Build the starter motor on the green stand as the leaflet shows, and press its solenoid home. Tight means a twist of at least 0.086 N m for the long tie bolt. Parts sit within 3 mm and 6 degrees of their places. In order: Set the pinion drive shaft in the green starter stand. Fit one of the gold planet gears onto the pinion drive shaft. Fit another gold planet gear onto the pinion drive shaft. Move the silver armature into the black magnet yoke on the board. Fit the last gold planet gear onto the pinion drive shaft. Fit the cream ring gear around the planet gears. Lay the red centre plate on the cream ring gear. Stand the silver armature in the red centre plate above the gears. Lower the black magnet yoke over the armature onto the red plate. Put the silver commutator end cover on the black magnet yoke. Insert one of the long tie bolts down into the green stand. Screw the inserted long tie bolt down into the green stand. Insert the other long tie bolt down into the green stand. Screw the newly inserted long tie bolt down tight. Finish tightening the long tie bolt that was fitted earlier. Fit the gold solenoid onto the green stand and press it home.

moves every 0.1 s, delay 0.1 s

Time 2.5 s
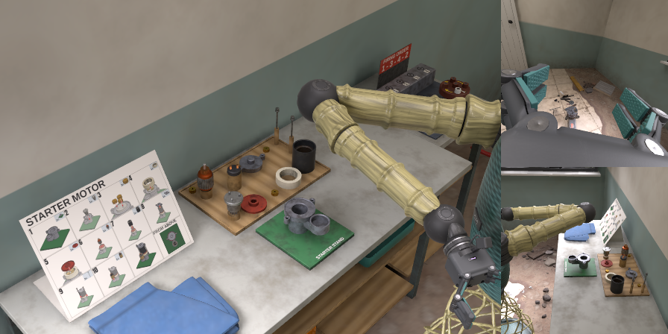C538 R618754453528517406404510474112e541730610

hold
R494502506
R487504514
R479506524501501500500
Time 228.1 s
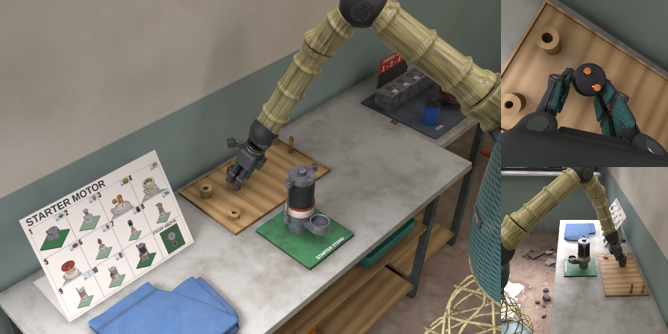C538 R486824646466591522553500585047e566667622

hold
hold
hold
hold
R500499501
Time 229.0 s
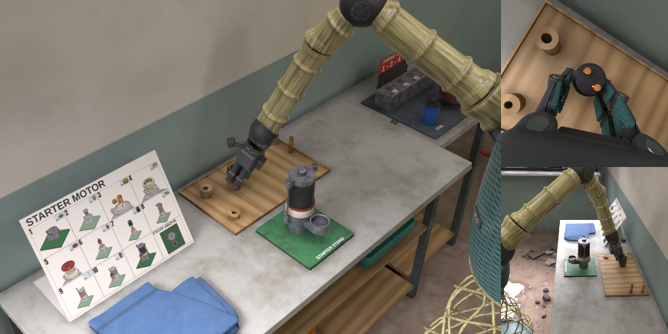C538 R486824646466591522553500585047e566667622

R501478499
R503463498
R506451495500498501500
R510447489500495500500e539468525
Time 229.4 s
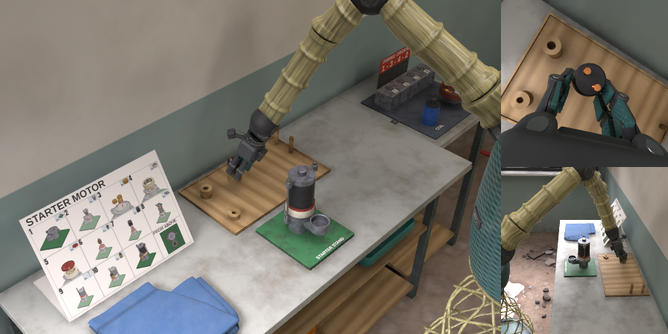C538 R487810646465591521552500585047e576658630

R515448484500494500500e541469520
R521453478500494500500e540468510
R526458473500493500500
R530463469500492500500
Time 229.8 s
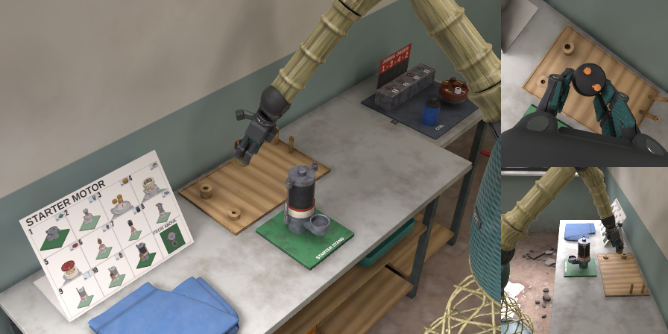C538 R496790637464591518544500590047e593644636

R533468467500492500500
R535471467500493500500
R535471466500493500500
R535471465500493500500
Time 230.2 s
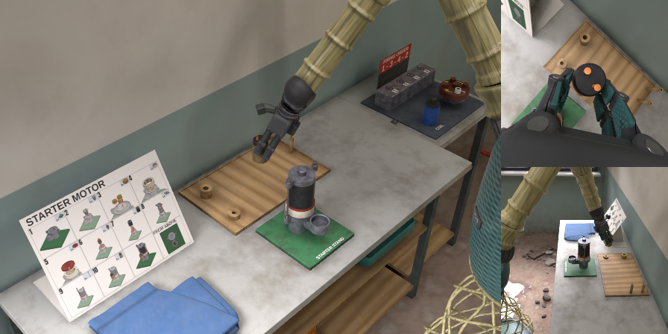C538 R511777623462591514533500594047e609632632

R535471466500492499500
R535472466500492499500
R534472466500493500500
R534471466500493500500
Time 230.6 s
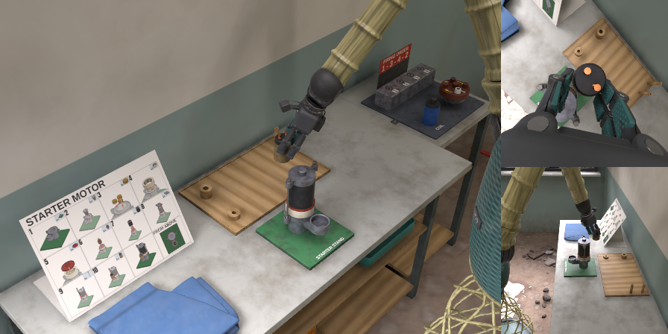C538 R526765609461591510522499597047e626623631

R534471465500492500500e539491510
R531478470500493500500e532493508
R526485475499495500500e525496505
R524490475499495499500e517506523
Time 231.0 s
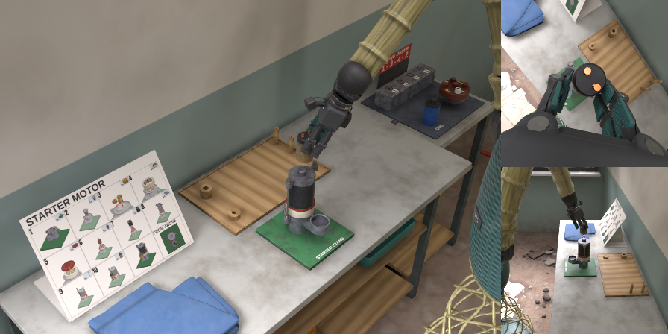C538 R540755596460591506513499599047e640620633

R525504475500494500500e503510524
R525523477500494501500e489502496
R517540483500495500500e473495466
R507548489e458497456
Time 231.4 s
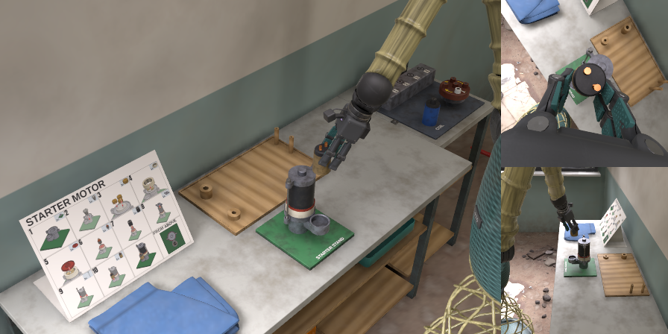C538 R549764587459591503504499600047e636620632

R503551496500499499500e447515490
R502550501e444533526
R501550503e443542538
R500549501e445547537
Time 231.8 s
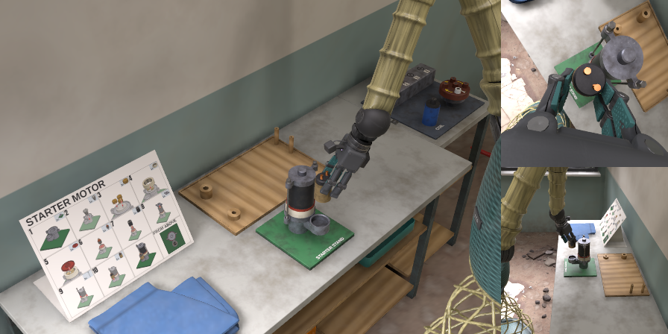C538 R550787587460592502503499600047e611632635

R500540497500500501500e456542529
R501528499e470531519
R501514501e485519511
R501504500e495507505
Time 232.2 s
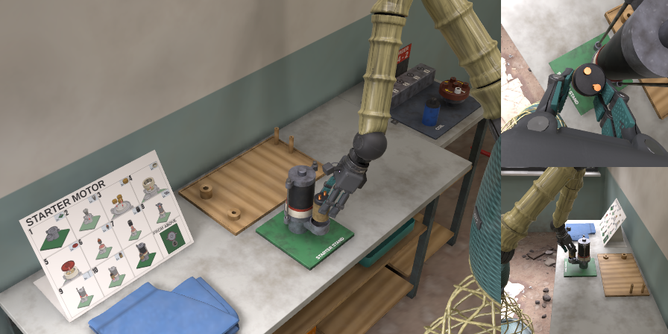C538 R550801586460592502503499600047e597646644

Re500501500
hold
hold
R500499500
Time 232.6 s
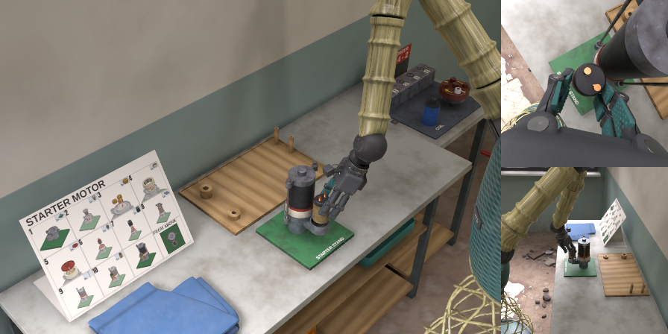C538 R550801586460592502503499600047e596646644

R500500499
R500501499
R500503499
R500504500
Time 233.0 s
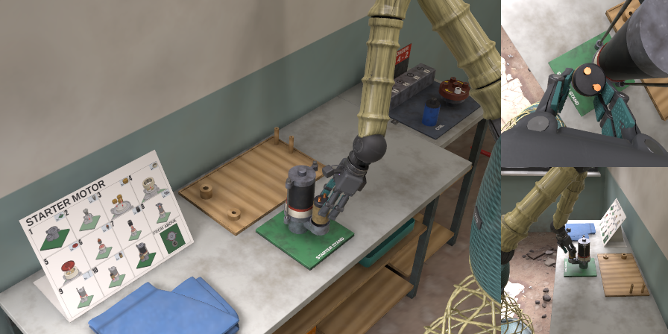C538 R550802586460592502504499600047e595647644

R500504500
R501503500
R501503499
R501503499
